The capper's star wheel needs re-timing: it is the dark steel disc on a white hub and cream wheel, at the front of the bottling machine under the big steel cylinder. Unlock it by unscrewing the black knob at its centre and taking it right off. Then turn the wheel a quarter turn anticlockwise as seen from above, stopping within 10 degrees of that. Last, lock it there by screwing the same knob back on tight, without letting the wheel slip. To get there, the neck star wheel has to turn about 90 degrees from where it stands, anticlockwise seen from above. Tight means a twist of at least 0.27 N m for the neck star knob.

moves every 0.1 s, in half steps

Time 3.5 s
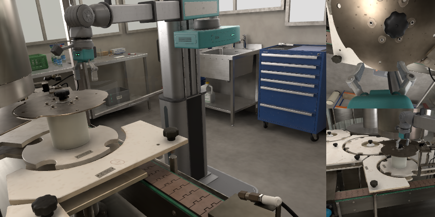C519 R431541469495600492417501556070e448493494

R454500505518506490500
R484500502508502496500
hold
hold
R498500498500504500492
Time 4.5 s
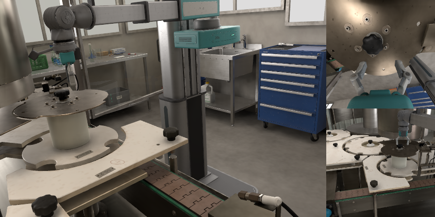C519 R420542465500600500467500594062e436493485

R475500475500594500500
R477500479500596500500
R482500482500594500500
R484500486500594500500
R488500488500594500500
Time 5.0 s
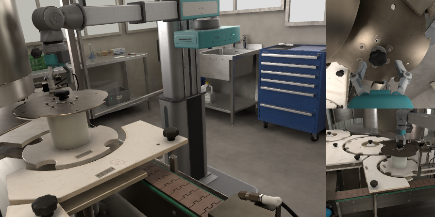C519 R414542460500600500554500584062e430493480

R492500492500592500500
R496500494500592500500
R498500498502594500500
R500500500502594500500
R500500500500594500500
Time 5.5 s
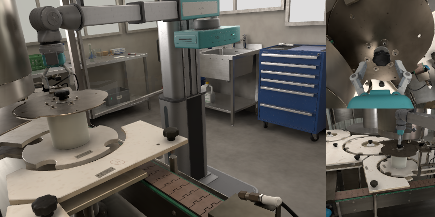C519 R414542459500600500599500511062e429493478

R500500500500580500500
R500500500500560500500
R500500500500536500500
hold
hold
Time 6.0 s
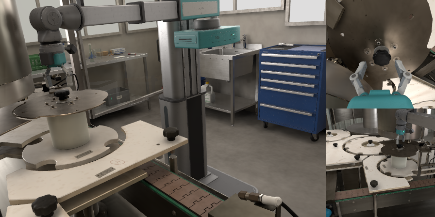C519 R413542459500600500596500472062e429493479

hold
R500508500e500508500
R500520500e500520500
R500528500e500528500
R500524500e500524500
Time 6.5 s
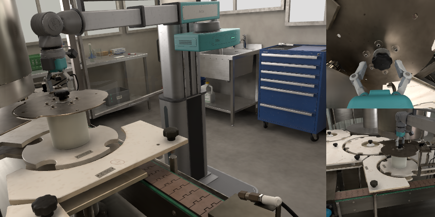C519 R413546459500600500596500473062e429496479

R500512500
hold
hold
R502498500500500500493
R504498500500500500475
hold
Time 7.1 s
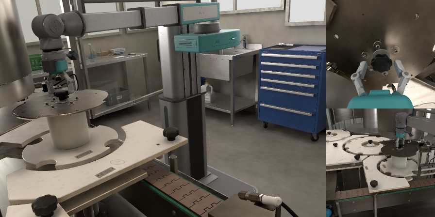C519 R414547459500600500596500473059e429498479

hold
hold
hold
hold
R496502500500498500500
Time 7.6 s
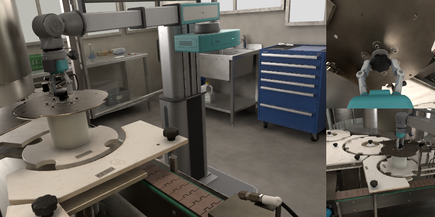C519 R414547459500600500596500473045e429498479

R496502500500482500500
R496502500500460500500
R496500500500432502500
R496500502500414502500
R496500502500406502490
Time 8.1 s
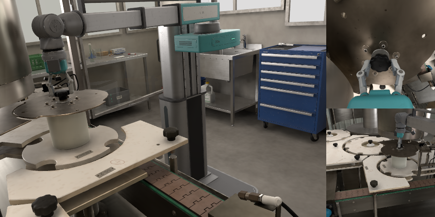C519 R414547459500600500597500526045e429498478

R496500502500404502500
R496500502498406500500
R496500502498406500500
R498500502498406502500
R498500502498408502500
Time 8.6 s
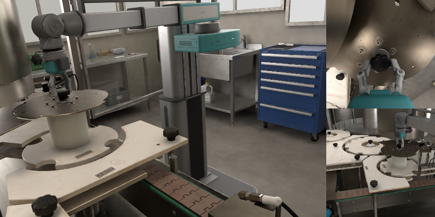C519 R414547459501600501541499591044e429498478

R498500502498408502500
R498500502498406500500
R498500502498406500500
R498500502498406500500
R498500502498406500500
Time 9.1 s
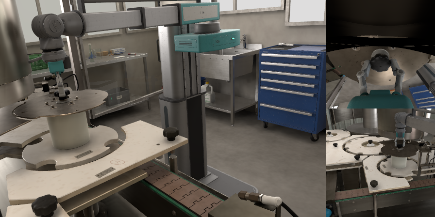C519 R414547459500600501456499590044e429498478

R498502502496406500500
R498502502496408500500
R498500502498406498500
R498500502500406498500
R498500502500408500500
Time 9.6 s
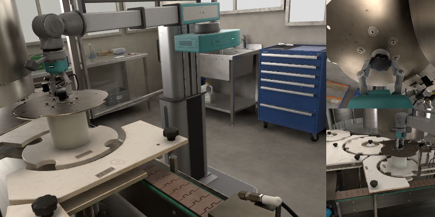C519 R414547459500600500405500533044e430498478

R498502502500408500500
R498502502500406500500
R498502502500404500500
R498502502500406500500
R498502502500408500500
